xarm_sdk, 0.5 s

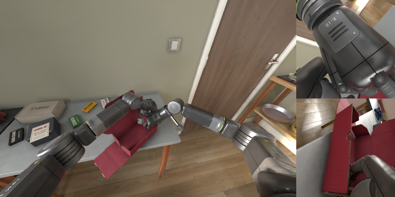R 496 -144 834, 40 4 -91, -15 99 -3, 18, tips 16 25 123, 24 55 124, 6 61 124, -10 41 61, -21 39 55. L 568 -151 869, 37 -2 -93, -7 100 -5, 22, tips 15 -28 124, 24 -65 125, 7 -65 125, -10 -40 66, -21 -39 60. Base. Head -14 37. Camera 100 -23 1389, 75 -19 -64, -24 -97 1
right.set_servo_cartesian([496.0, -144.0, 834.2, -178.2, 23.8, -170.4])
right.set_gripper_position(155)
right.move_thumb(16.2, 25.5, 123.1)
right.move_index(23.6, 54.6, 124.1)
right.move_middle(6.1, 61.5, 123.7)
right.move_ring(-9.7, 41.3, 61.2)
right.move_little(-21.3, 39.3, 55.3)
left.set_servo_cartesian([568.3, -150.6, 868.7, -177.0, 21.8, -174.6])
left.set_gripper_position(191)
left.move_thumb(15.0, -28.4, 124.2)
left.move_index(23.8, -64.9, 125.1)
left.move_middle(6.7, -65.1, 124.9)
left.move_ring(-9.8, -39.8, 65.9)
left.move_little(-21.3, -38.5, 60.1)
base.move(0.0, 0.0, 0.0)
head.move(-13.7, 36.9)

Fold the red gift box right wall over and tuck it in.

right.set_servo_cartesian([495.2, -144.2, 827.7, -178.2, 23.8, -170.5])
right.set_gripper_position(0)
right.move_thumb(16.8, 47.9, 118.0)
right.move_index(20.7, 39.4, 118.6)
right.move_middle(5.7, 50.7, 120.5)
right.move_ring(-9.7, 42.3, 57.6)
right.move_little(-20.8, 40.0, 53.2)
left.set_servo_cartesian([568.4, -150.4, 897.3, -176.9, 21.8, -174.6])
left.set_gripper_position(193)
left.move_thumb(14.9, -27.7, 124.7)
left.move_index(24.2, -64.5, 125.1)
left.move_middle(6.6, -65.1, 124.8)
left.move_ring(-9.8, -40.3, 66.0)
left.move_little(-21.1, -39.0, 59.8)
